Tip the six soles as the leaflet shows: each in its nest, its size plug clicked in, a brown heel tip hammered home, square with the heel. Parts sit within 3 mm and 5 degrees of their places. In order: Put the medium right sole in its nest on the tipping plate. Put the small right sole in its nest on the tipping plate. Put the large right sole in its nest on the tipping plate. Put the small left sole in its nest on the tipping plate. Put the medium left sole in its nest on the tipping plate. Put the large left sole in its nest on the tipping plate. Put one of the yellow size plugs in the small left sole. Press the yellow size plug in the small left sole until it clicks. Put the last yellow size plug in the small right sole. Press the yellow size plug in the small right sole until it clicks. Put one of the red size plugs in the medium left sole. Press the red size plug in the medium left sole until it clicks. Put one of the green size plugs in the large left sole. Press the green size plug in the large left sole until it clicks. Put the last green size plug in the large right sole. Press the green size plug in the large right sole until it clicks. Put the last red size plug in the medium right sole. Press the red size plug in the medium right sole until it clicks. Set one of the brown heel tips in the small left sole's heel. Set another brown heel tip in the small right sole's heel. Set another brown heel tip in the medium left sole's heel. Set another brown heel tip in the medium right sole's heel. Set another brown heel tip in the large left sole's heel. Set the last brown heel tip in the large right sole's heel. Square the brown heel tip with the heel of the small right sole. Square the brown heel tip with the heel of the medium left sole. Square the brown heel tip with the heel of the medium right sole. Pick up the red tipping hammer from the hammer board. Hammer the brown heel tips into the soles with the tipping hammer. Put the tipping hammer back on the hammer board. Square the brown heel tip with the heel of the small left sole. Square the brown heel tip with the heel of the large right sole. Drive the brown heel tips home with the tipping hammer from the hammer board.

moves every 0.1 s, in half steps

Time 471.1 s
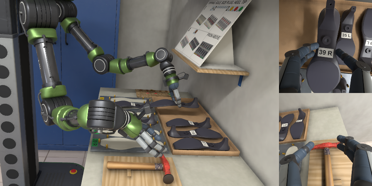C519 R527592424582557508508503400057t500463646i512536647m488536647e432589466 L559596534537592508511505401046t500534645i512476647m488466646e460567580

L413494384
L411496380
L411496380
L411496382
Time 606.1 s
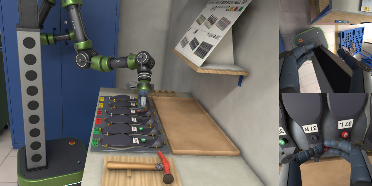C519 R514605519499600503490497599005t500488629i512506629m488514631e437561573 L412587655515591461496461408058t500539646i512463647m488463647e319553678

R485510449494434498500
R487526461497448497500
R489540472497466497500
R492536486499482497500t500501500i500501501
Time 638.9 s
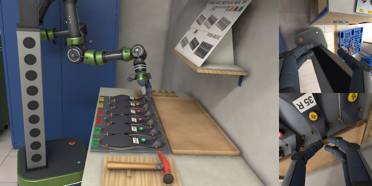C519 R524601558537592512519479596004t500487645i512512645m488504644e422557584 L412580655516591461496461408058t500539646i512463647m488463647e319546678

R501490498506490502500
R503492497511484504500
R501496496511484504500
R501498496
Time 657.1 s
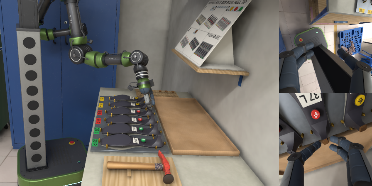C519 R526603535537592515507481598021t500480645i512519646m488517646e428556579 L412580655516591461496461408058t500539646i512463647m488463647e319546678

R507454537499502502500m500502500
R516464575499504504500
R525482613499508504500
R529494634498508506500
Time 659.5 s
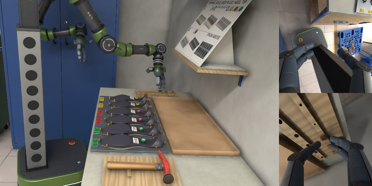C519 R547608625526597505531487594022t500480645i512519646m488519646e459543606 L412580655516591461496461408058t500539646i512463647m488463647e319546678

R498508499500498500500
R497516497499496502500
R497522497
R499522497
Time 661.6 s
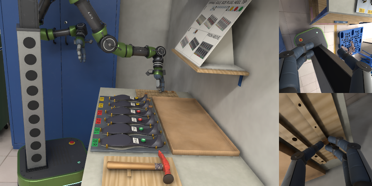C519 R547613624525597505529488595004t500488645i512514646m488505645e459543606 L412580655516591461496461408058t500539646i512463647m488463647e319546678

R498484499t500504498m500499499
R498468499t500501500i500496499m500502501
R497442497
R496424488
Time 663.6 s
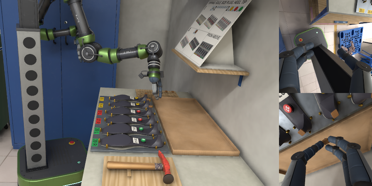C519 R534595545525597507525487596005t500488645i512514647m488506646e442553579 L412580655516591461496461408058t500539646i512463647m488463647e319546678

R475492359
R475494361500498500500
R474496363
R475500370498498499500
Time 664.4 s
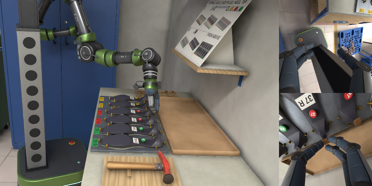C519 R529599512524597508523487596005t500488645i512514647m488505646e445550567 L412580655516591461496461408058t500539646i512463647m488463647e319546678

hold
Rm500501500
Rt500502499
hold
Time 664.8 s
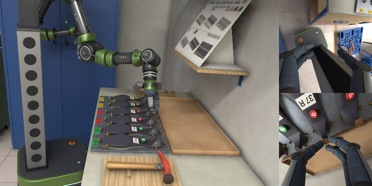C519 R529600511525597507523487596006t500487645i512514647m488506645e445550567 L412580655515591461496461408058t500539646i512463647m488463647e319546678

R497500501
R497504501501498498500
R497506501
hold
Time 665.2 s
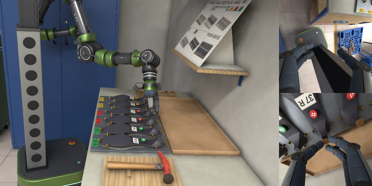C519 R529601511525596507522487597006t500487645i512514647m488506645e444550567 L412580655515591461496461408058t500539646i512463647m488463647e319546678

R497504501
R497502501501500498500
R497502501
R498502499
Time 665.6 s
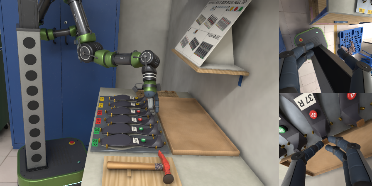C519 R529601511526596508522486597006t500487645i512514647m488506645e444550567 L412580655515591461496461408058t500539646i512463647m488463647e319546678

R500502500
R499502502
R499504502
R497506501
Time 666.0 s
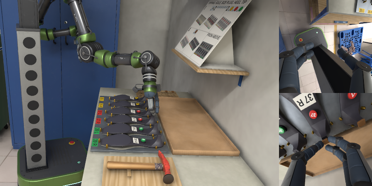C519 R529602511526596508522486596005t500488645i512514647m488506645e444550567 L412580655516591461496461408058t500539646i512463647m488463647e319546678

R497508501
R497510501
R497508501
hold
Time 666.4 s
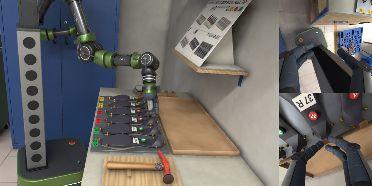C519 R529604511526596508522486596005t500488645i512514647m488506645e444550567 L412580655516591461496461408058t500539646i512463647m488463647e319546678

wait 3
Ri500497499
Rt500501500i500499500
Rt500499500i500501500m500501500
Rt500498500i500502500m500503500
Rt500496500i500504500m500504500
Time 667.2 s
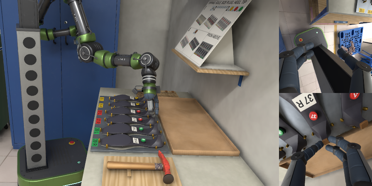C519 R529604511526596508522486596007t500487645i512515647m488506645e444550568 L412580655516591461496461408058t500539646i512463647m488463647e319546678

Rt500495500i500505500m500505500
Rt500495500m500509501
Ri500501500m500509501
Rt500498500
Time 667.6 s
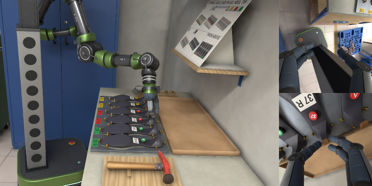C519 R529604512526596508522486596019t500481645i512520647m488515646e444550568 L412580655515591461496461408058t500539646i512463647m488463647e319546678

hold
R499494502
R502474507
R503454520
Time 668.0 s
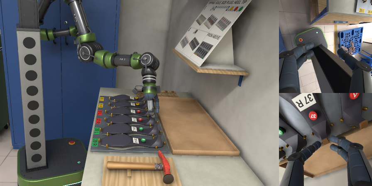C519 R529604512526596508522486596021t500480645i512519647m488518646e444550568 L412580655516591461496461408058t500539646i512463647m488463647e319546678

R512454556
R521470596500502500500
R530488627
R534496640500502500500
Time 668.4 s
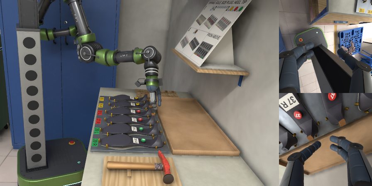C519 R532598524526596507523486596021t500480645i512519647m488518646e444551572 L412580655516591461496461408058t500539646i512463647m488463647e319546678

R532500643500502500500
R532500643500502500500
R532500643
R534500644500502500500
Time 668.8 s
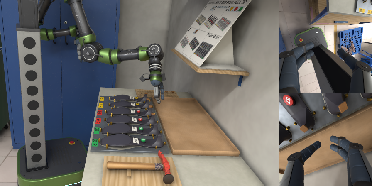C519 R538598547526596507524487596021t500480645i512519647m488518646e444552579 L412580655515591461496461408058t500539646i512463647m488463647e319546678

R534502644502502501500
R534500644502504501500
R534500644
R532500643
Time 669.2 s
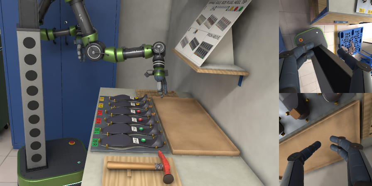C519 R544598570526596506526487596021t500480645i512519647m488518646e448551585 L412580655515591461496461408058t500539646i512463647m488463647e319546678

R532500643500502500500
R532500643
R533500642500502500500
R532500643502502501500
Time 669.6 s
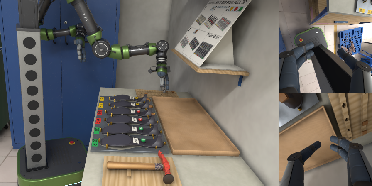C519 R549599593526597505527488595021t500480645i512519647m488518646e454547593 L412580655516591461496461408058t500539646i512463647m488463647e319546678

R535500642502502501500
R533502642502502501500
R530512632
R525526617500502500500
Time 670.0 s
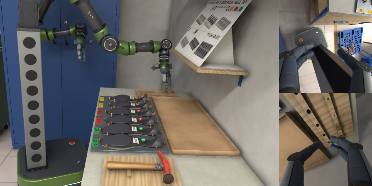C519 R555600615525597505528487595021t500480645i512519647m488518646e464541603 L412580655516591461496461408058t500539646i512463647m488463647e319546678

R517544582
R508552546
R502542518
hold
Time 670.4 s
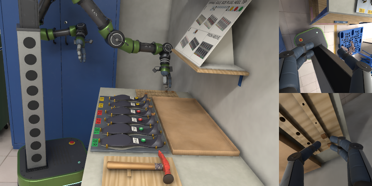C519 R557607626525597505529488595021t500480645i512519647m488518646e469535609 L412580655516591461496461408058t500539646i512463647m488463647e319546678

hold
hold
hold
R498508499502500501500
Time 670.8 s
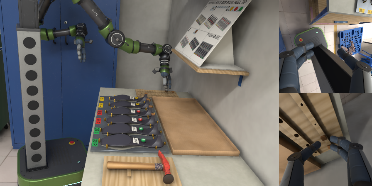C519 R557608626525597505529487595021t500480645i512519647m488518646e469535609 L412580655516591461496461408058t500539646i512463647m488463647e319546678

R499516497
R499520497
R499520497
R498514499
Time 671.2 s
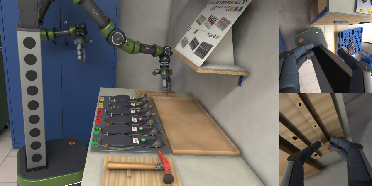C519 R557612626525597506529487595021t500480645i512519647m488518646e470534609 L412580655516591461496461408058t500539646i512463647m488463647e319546678

hold
hold
hold
Rt500504500i500495499m500497500
Rt500505500i500494499m500496500
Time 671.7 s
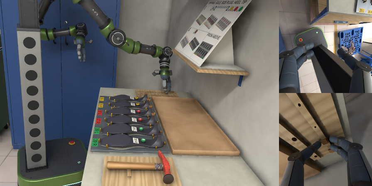C519 R557612626525597506529487595020t500481645i512518647m488518646e471534609 L412580655516591461496461408058t500539646i512463647m488463647e319546678

hold
Rt500505500i500495500m500496500
Rt500505500i500496500m500496500
Rt500499500i500501500m500496500
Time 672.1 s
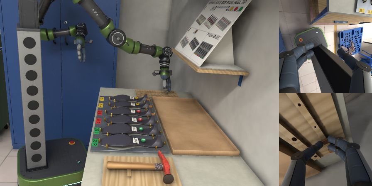C519 R557612626525597506529487595010t500486646i512514647m488513646e471534609 L412580655516591461496461408058t500539646i512463647m488463647e319546678

Rt500499500m500496501
Rm500496501
Rm500495500
Rm500494500
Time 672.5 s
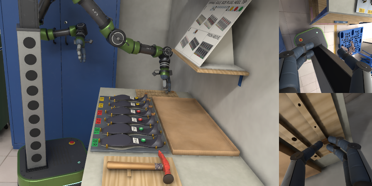C519 R557612626525597506529487595009t500485646i512515646m488508647e471534609 L412580655516591461496461408058t500539646i512463647m488463647e319546678

R496500499t500504498i500497499m500497498
Rt500506498i500496499m500498498
R498498499t500504499i500497499m500500499
R498484499i500497499
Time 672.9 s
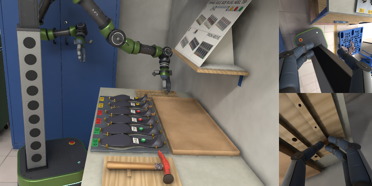C519 R557612626525597506529487595005t500488645i512514646m488505645e471534609 L412580655516591461496461408058t500539646i512463647m488463647e319546678

R498468499i500496499
R495442496
R492422486
R483424455
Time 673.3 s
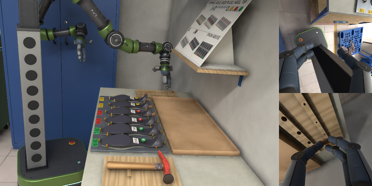C519 R557603625525597506529487595005t500487645i512514647m488506646e468536608 L412580655515591460496461408058t500539646i512463647m488463647e319546678

R474440419t500503499m500499500
R470464385500498500500i500495499
R468480367t500504498i500495498m500498499
R468490361t500505498i500494498
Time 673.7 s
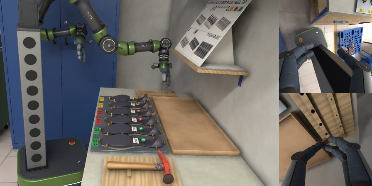C519 R553598610525597506528486595005t500488645i512514647m488505645e461543600 L412580655515591460496461408058t500539646i512463647m488463647e319546678

R469494359
R471494360498498499500
R471494360i500493498m500499500
R471494360498498499500t500504499
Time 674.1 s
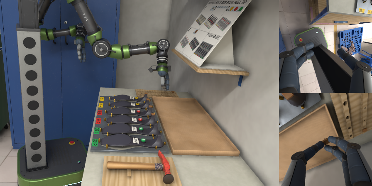C519 R548597585525597507527486595003t500488645i512514647m488503645e454548591 L412580655515591460496461408058t500539646i512463647m488463647e319546678

R469496359
R472494358500498500500
R471496360
R473494359498498499500
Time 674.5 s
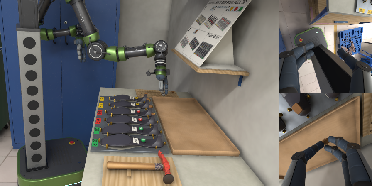C519 R544596562525597507526486595003t500488645i512514647m488503645e450550584 L412580655516591461496461408058t500539646i512463647m488463647e319546678

R473494361498498499500
R471494360498498499500
R471494360
R472494358498498499500
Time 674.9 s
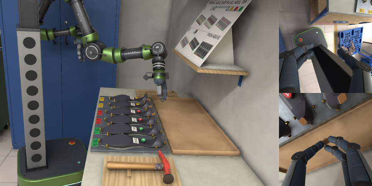C519 R540596540525597507525486596003t500488645i512514647m488503645e448550577 L412580655515591461496461408058t500539646i512463647m488463647e319546678

R473494359
R473494359498498499500
R473492359
R473492361500498500500
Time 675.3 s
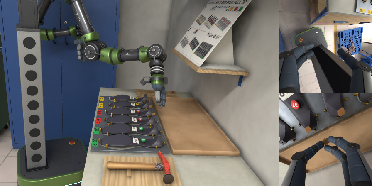C519 R536595517525597508524486596003t500488645i512514647m488503645e449548569 L412580655516591461496461408058t500539646i512463647m488463647e319546678

R471492360498498499500
R473494361498498499500
R474500368498498499500
R479516400i500492497m500499500
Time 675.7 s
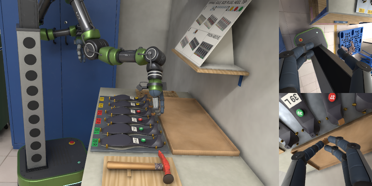C519 R533595495525597508523486596003t500488645i512514647m488503645e452544558 L412580655516591461496461408058t500539646i512463647m488463647e319546678

R484532436
R491530469
hold
hold
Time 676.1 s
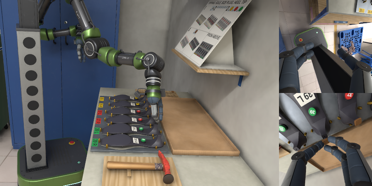C519 R531599489525597508522486597003t500488645i512514647m488502645e453542554 L412580655516591461496461408058t500539646i512463647m488463647e319546678

R497500501
hold
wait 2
R497500501503500497500
R497502501506498496500
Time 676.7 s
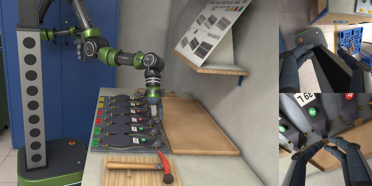C519 R531600489525596508522486596003t500488645i512514647m488502645e453542554 L412580655515591461496461408058t500539646i512463647m488463647e319546678

R496504500509498493500
R496502500509498493500
hold
R497500501503500497500
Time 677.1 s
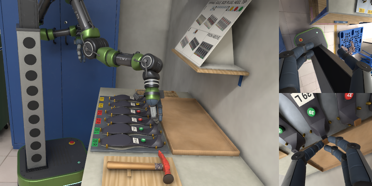C519 R531600489528595512521481596003t500488645i512514647m488502645e452542553 L412580655516591461496461408058t500539646i512463647m488463647e319546678

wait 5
R497496501
hold
hold
hold
R497498501501504498500
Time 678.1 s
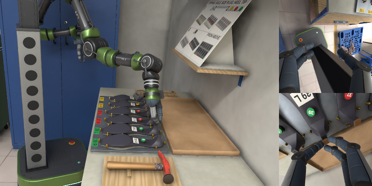C519 R531600489529595513521481596003t500488645i512514647m488502645e452542553 L412580655516591461496461408058t500539646i512463647m488463647e319546678

R497498501501510498500
hold
R498498499
hold
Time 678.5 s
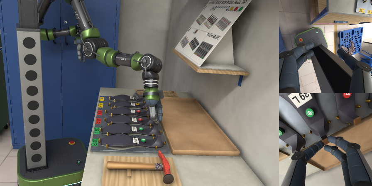C519 R531600489530595512525480595003t500488645i512514647m488502645e452542553 L412580655516591461496461408058t500539646i512463647m488463647e319546678

hold
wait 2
R497500501501500498500
hold
R497502501
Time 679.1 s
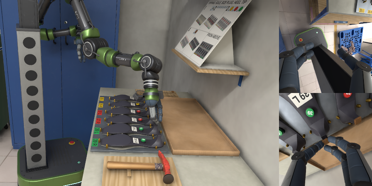C519 R531601489530594512525480595003t500488645i512514647m488502645e452542553 L412580655516591461496461408058t500539646i512463647m488463647e319546678

R497502501
R497502501
R497502501
R499504502
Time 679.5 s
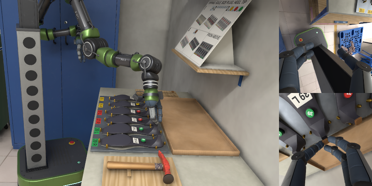C519 R531601489531594512525480595003t500488645i512514647m488502645e452542553 L412580655516591461496461408058t500539646i512463647m488463647e319546678

R499504502
R499506502
R497508501
R497510501
